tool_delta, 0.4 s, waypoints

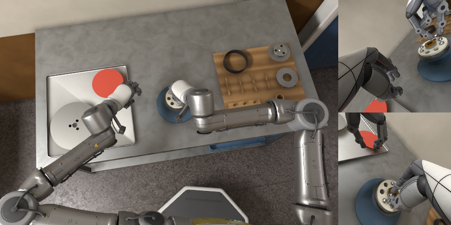R 19 1012 365, 1 100 -1, -55 1 84, 2, tips 16 37 134, 17 62 135, 7 48 70, -11 46 62. L -155 1025 385, 18 94 29, -49 34 -80, 22, tips 15 -32 134, 25 -70 136, 6 -69 136, -11 -70 131. Base. Camera 1138, -1 95 30, 100 2 0

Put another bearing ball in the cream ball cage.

R518514523498501499498t500506499i501494498m500500500r500499501 L500500500t500500500i500501500m500500500r500500500 B500500500
